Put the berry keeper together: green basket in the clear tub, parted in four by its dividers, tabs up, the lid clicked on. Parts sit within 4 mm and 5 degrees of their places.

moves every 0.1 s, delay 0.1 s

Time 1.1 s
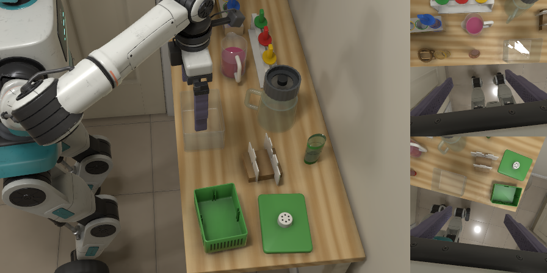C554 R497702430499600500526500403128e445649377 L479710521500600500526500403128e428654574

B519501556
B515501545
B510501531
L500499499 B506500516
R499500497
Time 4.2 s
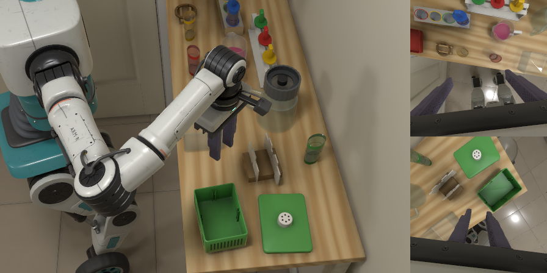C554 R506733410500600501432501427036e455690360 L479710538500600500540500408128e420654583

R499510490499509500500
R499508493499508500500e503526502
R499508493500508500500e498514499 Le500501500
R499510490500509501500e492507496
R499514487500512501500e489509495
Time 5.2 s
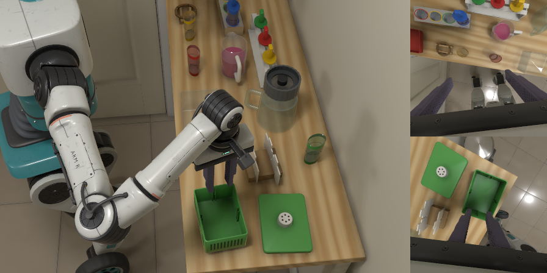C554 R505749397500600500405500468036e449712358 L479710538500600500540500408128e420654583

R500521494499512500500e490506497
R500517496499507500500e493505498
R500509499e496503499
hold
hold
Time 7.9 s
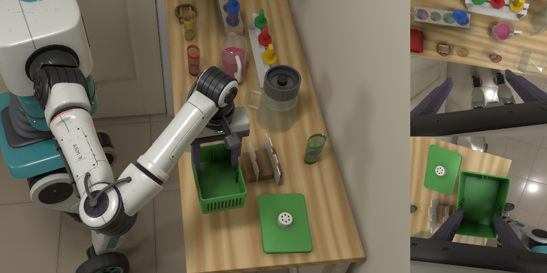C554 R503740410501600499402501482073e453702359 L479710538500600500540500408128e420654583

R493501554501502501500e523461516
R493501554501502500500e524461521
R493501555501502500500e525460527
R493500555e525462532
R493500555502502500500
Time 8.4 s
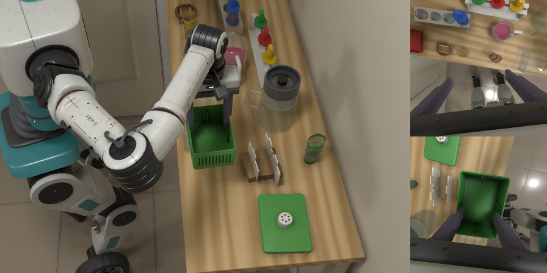C554 R499740439500600498401500485073e466679370 L479710538500600500540500408128e420654583

R493500555
R493502553501501500500
R494504548501501500500e520481541
R496507535
R498509521502501500500
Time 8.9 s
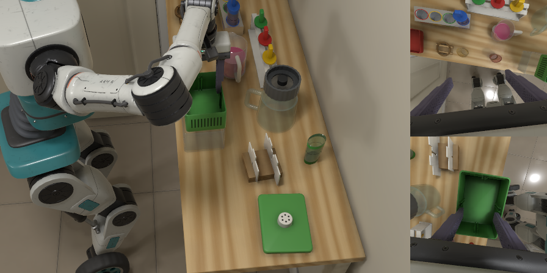C554 R495741468500600499401500488073e480662396 L479710538500600500540500408128e420654583

R499506510
hold
hold
hold
R501507498
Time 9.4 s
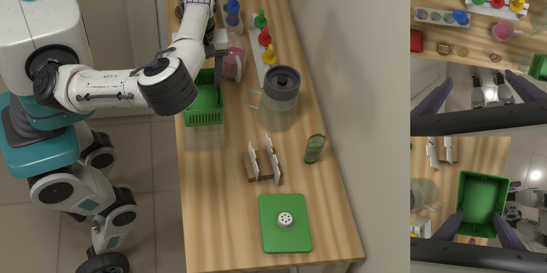C554 R494743470500600500401500489073e481661398 L479710538500600500540500408128e420654583

R501513498
R500515498
R500516499
R499522500
R500530500500501500500e508511505
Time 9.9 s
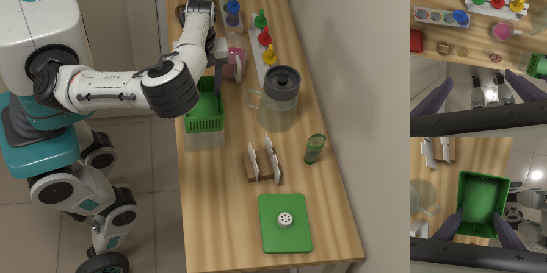C554 R495752469500600500401500489073e483664398 L479710538500600500540500408128e420654583

R500531500e508511506
R500529500e508511506
R500522500e506509505
R500514500e503504503
R500506500e501501502
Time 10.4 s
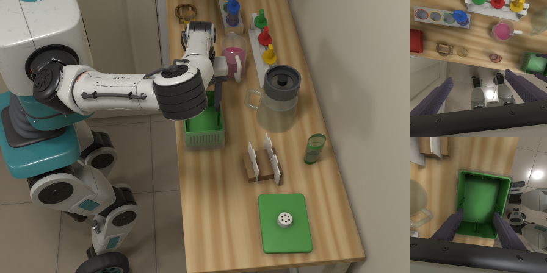C554 R495765469500600500401500490073e486669400 L479710538500600500540500408128e420654583

Re500500500
hold
hold
R500501500499500500494
hold
hold
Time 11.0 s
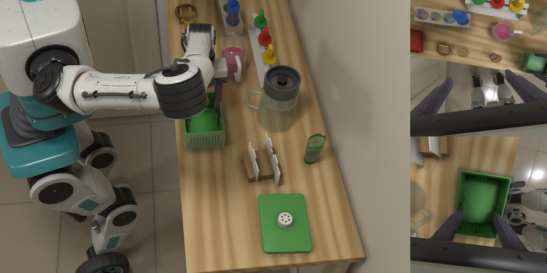C554 R495766470500600499401500490073e487669401 L479710538500600500540500408128e420654583

hold
hold
hold
R500494500500501500460
R500485500500501500460
R502477498500500500478
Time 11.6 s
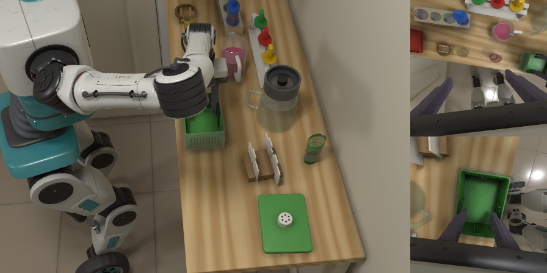C554 R495765469500600499400500490046e486669401 L479710538500600500540500408128e420654583

R505473496e493496489
R514477489500499500500
R526484480500498500500
R534491474500498500500
R538497470500498500500
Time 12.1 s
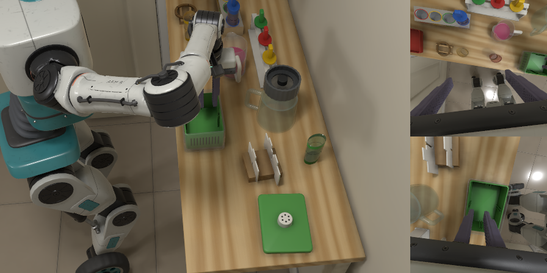C554 R503753463500600500401500488024e482668392 L479710538500600500540500408128e420654583

R540500469500498500500
R541500469500498500500
R540500469499497499500
R540501468499497499500e499501498
R539501469e501502500
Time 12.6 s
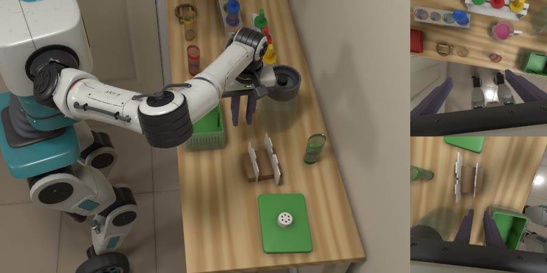C554 R525753446500600500401500484024e480672387 L479710538500600500540500408128e420654583

R537501472500498499500
R530504477
R520507485e504498507
R510506493499499500500e502495507
R504502498
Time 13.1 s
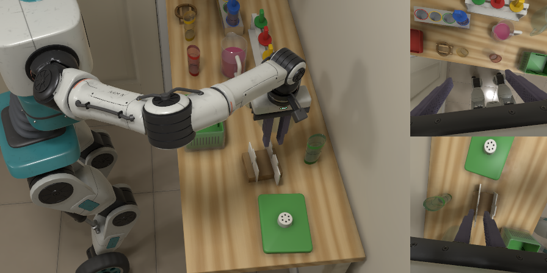C554 R541755434500600500402500481024e482673390 L479710538500600500540500408128e420655583

hold
hold
R500500500
R500505500
R499513500
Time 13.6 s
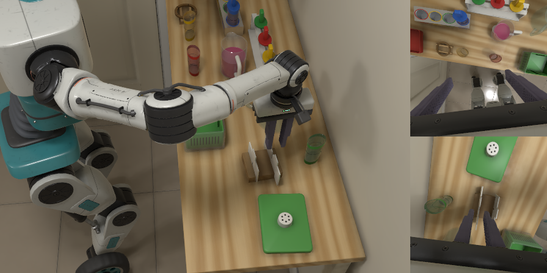C554 R541756433500600500402500481024e482673390 L479710538500600500540500408128e420655583

R499522500
R500528501e504502505
R500526501e504500506
R500518500
R500510500500500499476
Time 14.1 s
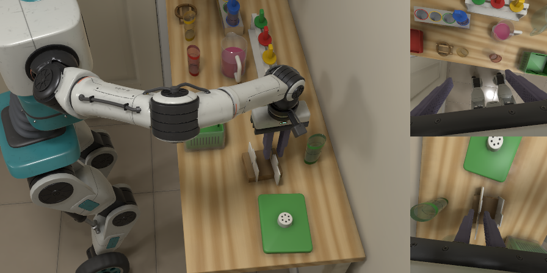C554 R541768434500600500402500481024e484675392 L479710538500600500540500408128e420654583

R500504500
R500501500
hold
hold
hold
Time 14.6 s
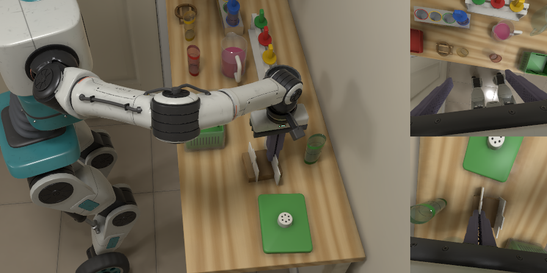C554 R541769434501600500402500481003e484675392 L479710538500600500540500408128e420654583

hold
hold
R500491500
R500479500
R499465500500501500500
R497456502
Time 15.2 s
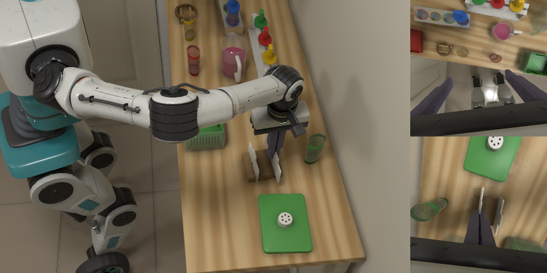C554 R541765433501600500402501481002e483673391 L479710538500600500540500408128e420654583

R491456506500501501500
R482463512500502501500
R471476519
R462488525500502500500e491491495
R457496529e493493497
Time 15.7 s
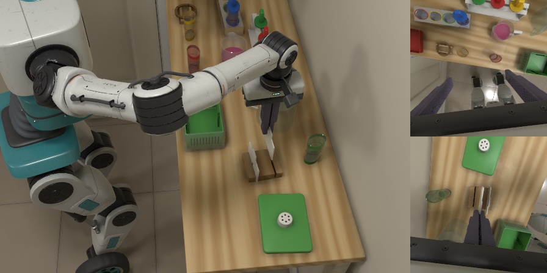C554 R531744440501600500401501484002e477664388 L479710538500600500540500408128e420654583

R456499530500502501500e495492501
R455500531500502501500
R455501531501502501500
R457502530501502501500
R460503527500502501500
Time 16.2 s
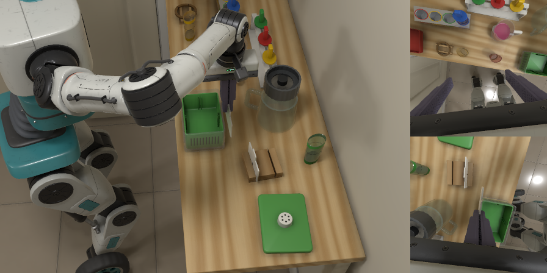C554 R509744455501600499401501487002e475659390 L479710538500600500540500408128e420654583

R471506519
R483508512501501501500
R493506505
R498502501
hold
